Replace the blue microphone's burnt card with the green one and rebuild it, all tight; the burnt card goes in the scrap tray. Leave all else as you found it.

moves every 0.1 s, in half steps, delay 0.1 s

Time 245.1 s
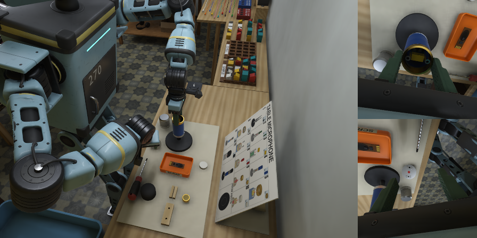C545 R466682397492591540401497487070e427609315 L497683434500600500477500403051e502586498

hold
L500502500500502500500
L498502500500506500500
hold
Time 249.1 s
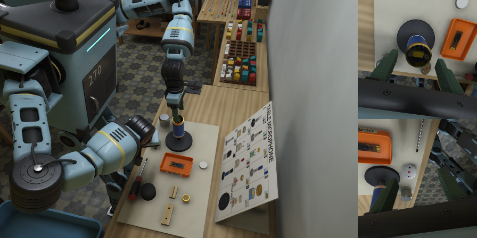C545 R466682397492591540401497487070e427609315 L499675435508599494474496403066e501578501

R502502506500502502497 L554462550458526486500
R506512522498510506500 L556468556454530484500
R512520540498518508500 L556464556452530482500
R516526552498524510500 L548470552458526486500e466524628
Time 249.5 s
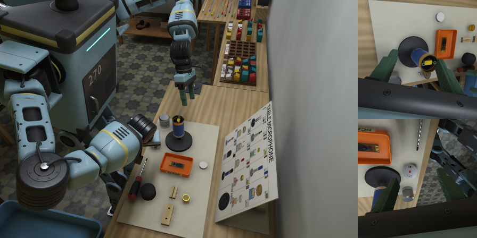C545 R467684401491591540400493494067e432611318 L512665448514589456452468419066e497578539

R518530558498528510500 L540474544466522490500e466524598
R520530558498528510500 L536476538468520490500e464542590
R518528554496526510500 L536474536470518490500e462564586
R516530554496526510500 L536478538472516490500e460580578
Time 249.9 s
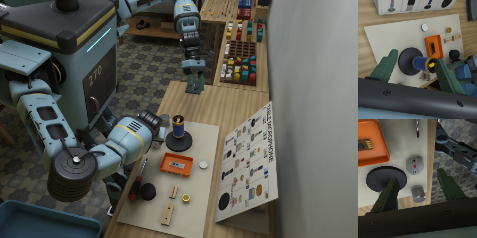C545 R471690414492591540402485515067e443616327 L520659456512573433437453437066e489587560

R514532552498526510500 L532480538472518490500e458588568
R512536548500520508500 L530478536474518488500e460580552
R508544542500514506500 L526480534476516490500
R502546534 L518486522484510494500
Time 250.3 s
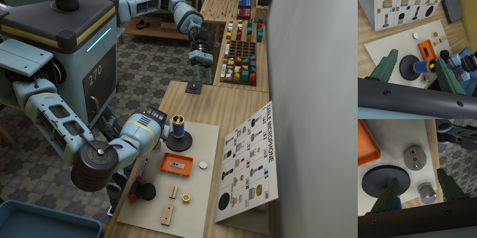C545 R474697424491591540407479529067e449621333 L526655463508560420428448453066e483601570

R498540524500502500500 L508494508492504496500
R498526512
R498512504
hold
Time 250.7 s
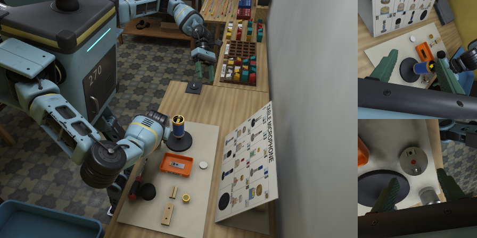C545 R474705428492591540407478531067e452627339 L528654465507555417426447459066e480605572

hold
R498504494510490494497e488498486
R496510488520478486500
R494514484524474484500
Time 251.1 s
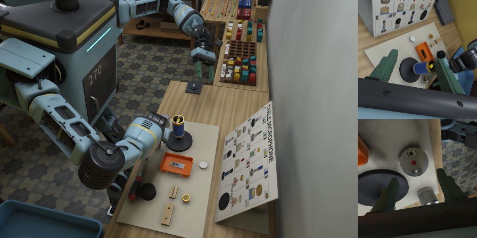C545 R473705427492589545405480525064e451627338 L528654465507555417426447459066e480605572

R492512484524474484500
R494510486524474484500
R494512488522476486500
R496516494516482490500
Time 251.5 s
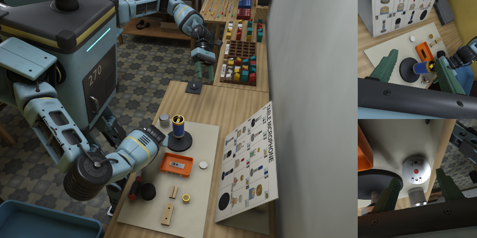C545 R472708424493580560400491500064e441631331 L528654465507555417426447459066e480605572

R496518504510490494500
R496516510504496498500
R498514512 L500500500
R500512510
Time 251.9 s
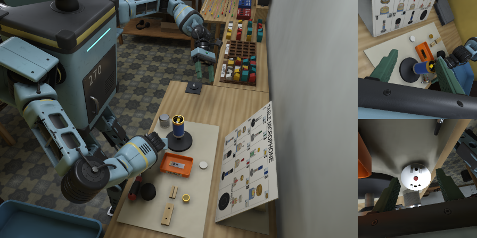C545 R472711425492577563400493495064e440634332 L528654465507555417426447459066e480605572

R498510506
R498504504
hold
hold
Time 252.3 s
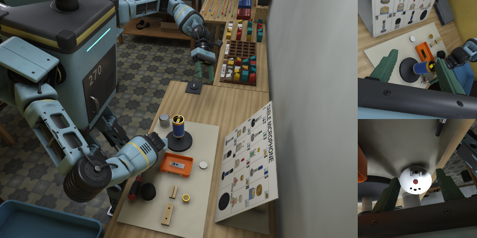C545 R471713426492577563400493495064e441635333 L528654465507555417426447459066e480605572

R500500500500498500460
R500500500500498500460
R502500500500500500460
R500500500500500500460
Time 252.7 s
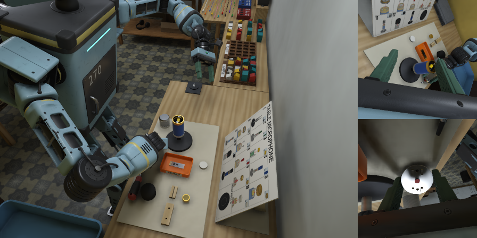C545 R471713426491577563400493495051e441635333 L528654465507555417426447459066e480605572

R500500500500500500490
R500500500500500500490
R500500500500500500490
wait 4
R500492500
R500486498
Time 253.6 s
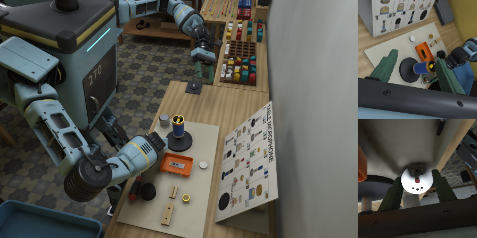C545 R471713426491577563400493495050e441635333 L528654465507555417426447459066e480605572

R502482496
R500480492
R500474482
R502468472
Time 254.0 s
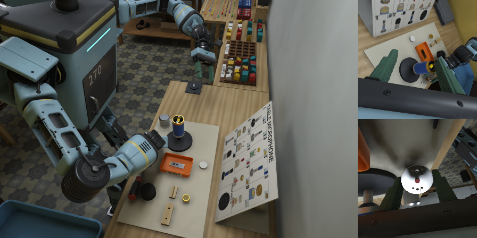C545 R471708425491577563400493495051e441633332 L528654465507555417426447459066e480605572

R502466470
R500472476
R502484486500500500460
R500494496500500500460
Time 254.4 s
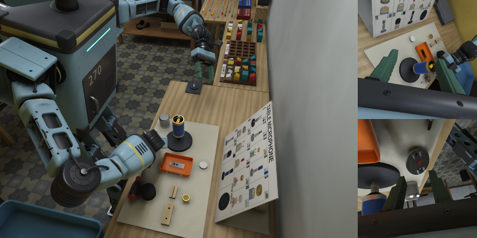C545 R472702419492577563400494495038e437628326 L528654465507555417426447459066e480605572

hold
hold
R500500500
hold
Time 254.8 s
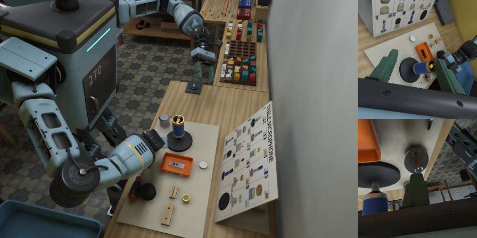C545 R472702419492577563400494495000e437628326 L528654465507555417426447459066e480605572

hold
R498502500500512498540
R496502500498526496540
R494502500498530496540
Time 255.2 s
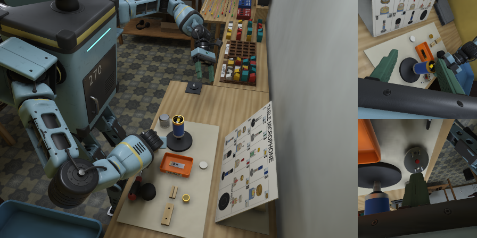C545 R471702419496578563400494501006e436628326 L528654465507555417426447459066e480605572

R494502500500530496540
R494504498500530496538
R494502500500530496500
R494502500498530496500
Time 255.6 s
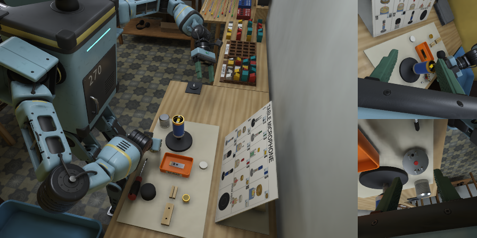C545 R470702419513578561403497524064e431629323 L528654465507555417426447459066e480605572

R494502500498530496500
R496502498500530496500
R496502498500528496500e468528500
R496500498500518498500
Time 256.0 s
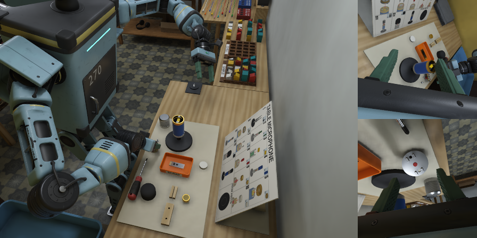C545 R469703419528578556411500545066e422636322 L528654465507555417426447459066e480605572

R500500500
hold
hold
R500516502500500500496
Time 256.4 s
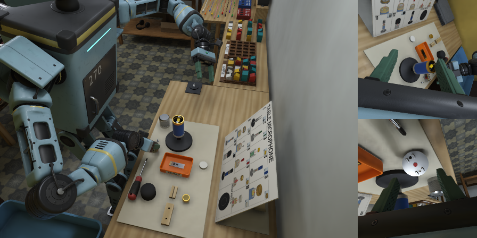C545 R469703418531578555413500550066e420638322 L528654465507555417426447459066e480605572

R502530504498500498500
R504534506
R506530508
R508524510
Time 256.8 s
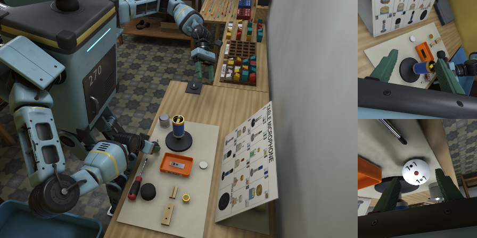C545 R469709420532578554413501550062e420641324 L528654465507555417426447459066e480605572

R508518510
R506514508
R504510506
R502506504
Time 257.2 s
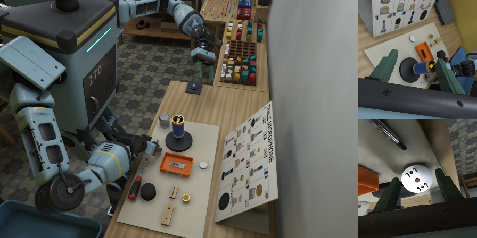C545 R471713422532578554413501550062e422645327 L528654465507555417426447459066e480605572

hold
hold
R500500500500500500460
R500500500500500500460
R500500500500500500460
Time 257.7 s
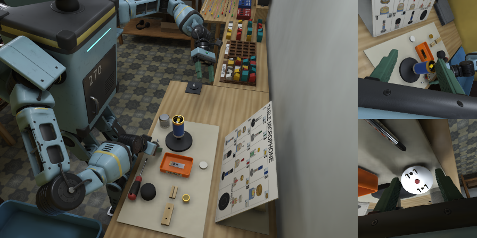C545 R471713422532578554413501550055e422645327 L528654465507555417426447459066e480605572

R500500500500500500490
R500500500500500500490
R500500500500500500490
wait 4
R500476500
R502454500500500498500
R508442498500498494500e506470484
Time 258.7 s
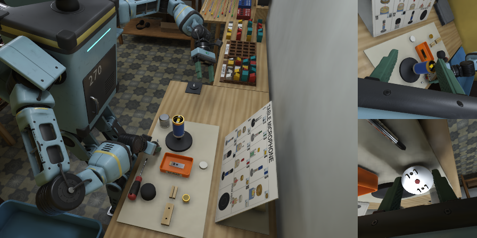C545 R471711422532578554413501550051e422644326 L528654465507555417426447459066e480605572

R514438494504492488500
R530426490510480470500
R546418486514470452500
R556414486516466444500
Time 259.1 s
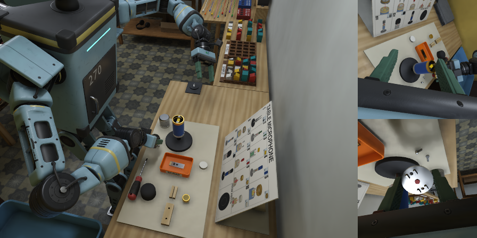C545 R476694420539569561410515541051e420634320 L528654465507555417426447459066e480605572

R562416490518464442500 L498500496498502500506
R570422498518462440500 L494504474488508496500
R576428504518464440500 L488510450476516492500
R580436514516466444500e574452524 L482514426464522488500
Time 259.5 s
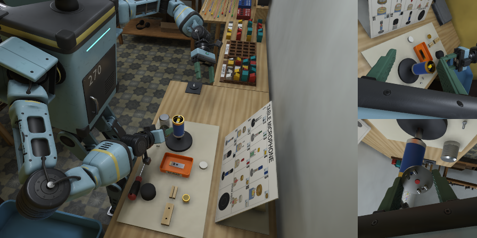C545 R488678419545544578414547523051e425623317 L527654463506552415424447463072e481607571

R580444522516466446500e574474538 L478514410456526484500
R582448526516464446500e580486550 L476516404452530484500
R584446526516466444500e580496560 L476514404448530484500
R568458524514472454500e568502560 L478514422456524486500
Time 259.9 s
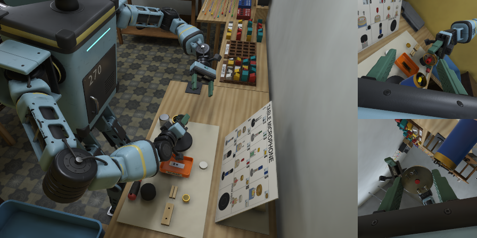C545 R506665423535516592437577511051e442615325 L523657444491523403414449495072e484629560

R550466518512480466500e552500550 L482506444468516488500
R526480508506488480500e530498532 L488502470482510494500
R508496502 L494506490
hold
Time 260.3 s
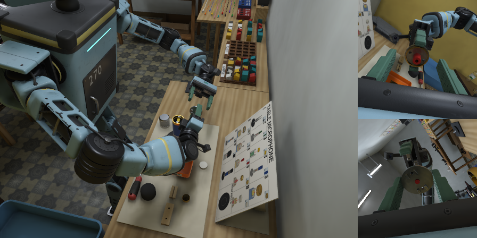C545 R517658426521500598459591509051e453615336 L519659431478499402412457520072e484645545

hold
hold
hold
L494504484498498500492
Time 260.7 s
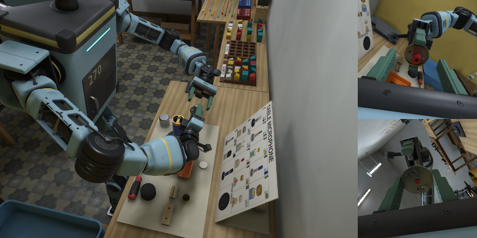C545 R517658426521500598459591509051e453615336 L519659431478500402412457520072e484645545

L488510470498496500500
R500500500 L488510466498496500500
L490506470
L494504478
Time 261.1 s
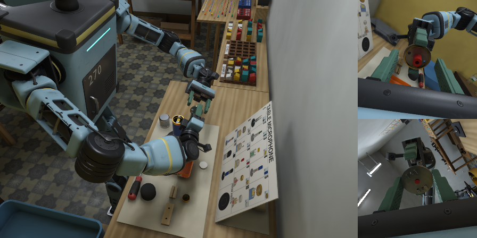C545 R517658426521500598459591509051e453615336 L516661425480498402411458519064e483648541

L496502486
L500500494
L500500498
hold
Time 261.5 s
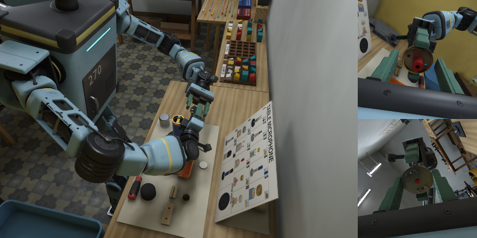C545 R517658426521500598459591509051e453615336 L516661422480498402411458519064e484648539

L500500500498500500460
L500500500498500500460
L500500500500500500460
L500500500500500500490
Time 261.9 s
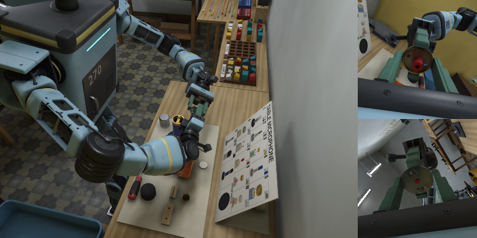C545 R517658426522500598459591509051e453615336 L516661422480497402411458519051e483649539

L500500500500500500490
L500500500500500500490
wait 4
R500500500500500500517
hold
hold
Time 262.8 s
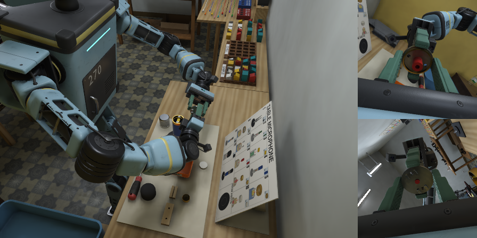C545 R517658426522500598459591509062e453615336 L516661422480497402411458519051e483649539

hold
R496500488
R492500466
R482504448500502502500
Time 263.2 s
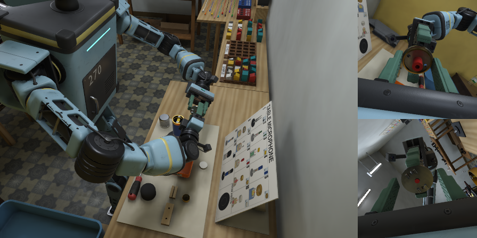C545 R517658425522500598459591509068e452614334 L516661422480497402411458519051e483649539

R470508438498506508500
R460516444494514524500
R454524460488526544500
R448530474484534556500 L496502500510492504500
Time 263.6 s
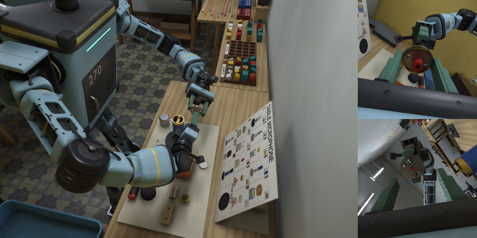C545 R511660414527505596451587509068e445612327 L516661422480497402411458519051e483649539

R442534478484536558500 L490506500526480514500
R442534480486532554500 L488508502534474520500
R448530484486528546500 L488510502534474520500
R454526486488526542500 L488508502530476520500
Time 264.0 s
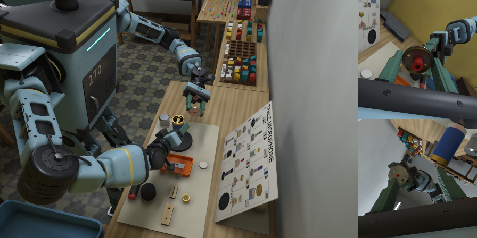C545 R499667408543530585423561517068e432605318 L514662422492512401414448501051e486641545

R458524486490524540500 L488508502528478518500
R458522486488522538500 L488508502528480516500
R458522488488522536500 L486506502526480516500
R454526488488524540500 L486508502530478520500e538370448
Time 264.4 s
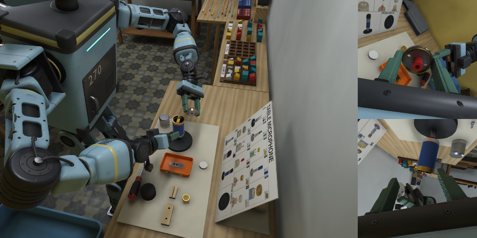C545 R489673405545551573411537528068e425603314 L511664423506533406424440474051e495618546

R446532488488528548500 L482512504536476524500e530360424
R442538492486528548472 L478516508542472524500
R444546504488522536500 L478516510544468524500
R452548514494514522500 L476516510544468526500
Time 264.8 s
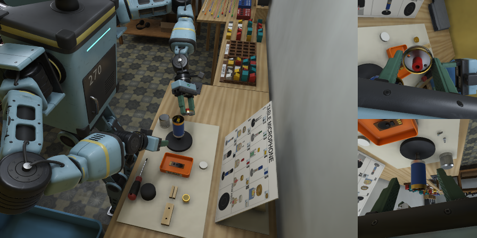C545 R476681403535574558411507546052e421607313 L507667425517561423445441441051e502581525

R468542520498506510500 L474514510546470526500
R482530518 L476512510542472524500
R492516510 L482508508530478518500e448426396
Re506500502 L484506504520486512500e466462438
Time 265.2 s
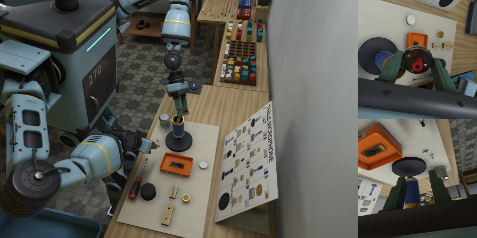C545 R470689407532577555413501549040e422614314 L504670428519584450472456415051e492558498

L488504504516488510500e476476460
L490502504516488510500e480486466
L488502502516488510500e480486468
L488502502516488510500e480488468
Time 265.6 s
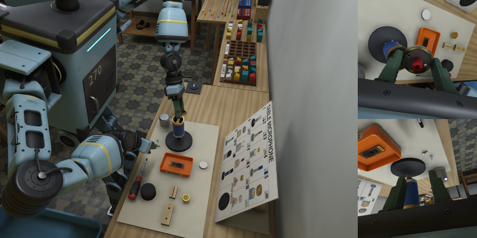C545 R470689407533577555413502549040e423613314 L501670430517591463483466408051e487554490

L490504504516488510500e490496480
L490502506516486510500e506508500
L490504506516486512500e522524516
L490504506518486512500e526528520
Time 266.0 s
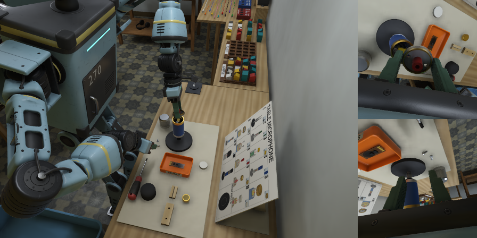C545 R470690407533577555413502549040e423614314 L499671430514596474494475403051e486554488

L488504508526480514500e534546520
L480512514536474520500e542568516
L484514510526480516500e528556504
L490520506512490508500e516538498
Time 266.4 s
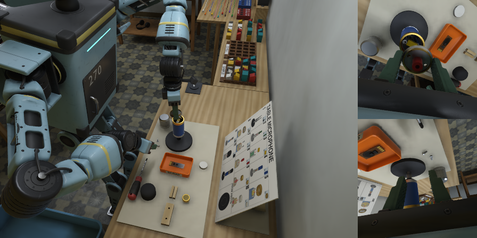C545 R470689407533577555413502549040e423613314 L495672433502600498512497401051e495567492

L494516502
L498506500
hold
hold
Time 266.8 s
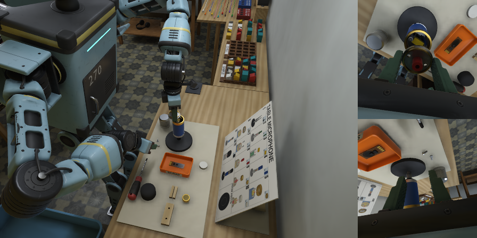C545 R470689407533577555413502549040e423614314 L494675433500600501515501401051e496570492

L508506502
L516512504e510520510
L520514506500500498500e514526514
L518514506e512524512
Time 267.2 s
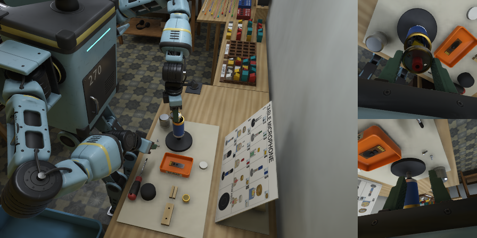C545 R470689407533577555413502549040e423614314 L496677434500600501514501401051e498573493

L512512504e510522508
L506508500e506518506
L502506500e504512502
Le500504500
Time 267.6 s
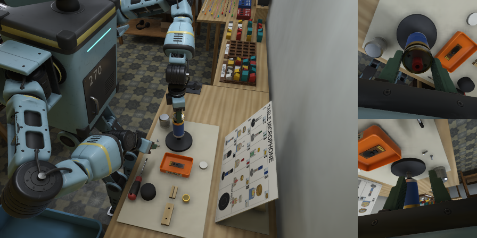C545 R470689407533577555413502549040e423614314 L498679434501600501514501401051e499577495

hold
hold
hold
L498502500
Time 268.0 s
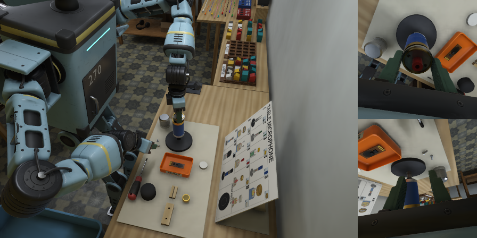C545 R470689407533577555413502549040e423613314 L498679434501600501514501401051e499577495

L498502500
L498504500
L500508500
L500510500
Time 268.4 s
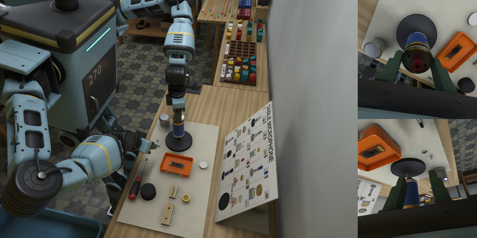C545 R470689407533577555413502549040e423613314 L498680434501600501514501401051e499577495

L500508500
L500508500
L500508500e504512502
L500500500e500500500
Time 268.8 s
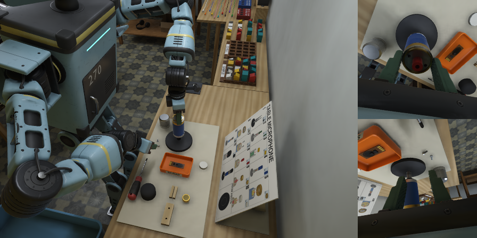C545 R470689407533577555413502549040e423613314 L498682434501600501514501401051e499579495

hold
hold
hold
hold
hold
